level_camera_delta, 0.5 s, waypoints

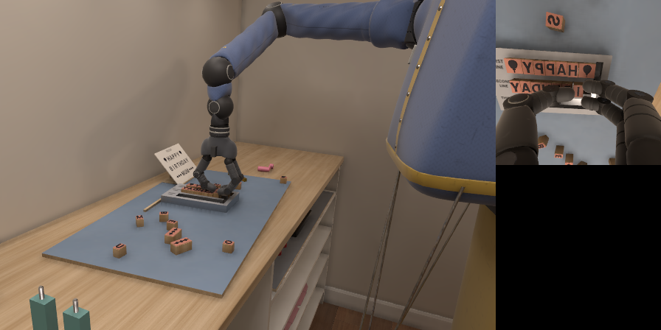R -74 405 1091, 0 100 0, 96 0 -28, 10, tips 0 -17 159, 15 16 160, -15 16 161. Base. Camera 455, 1 28 96, 100 -5 0

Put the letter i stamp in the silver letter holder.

R499501500500500500505t500497500i500503500m500503500 B500500500
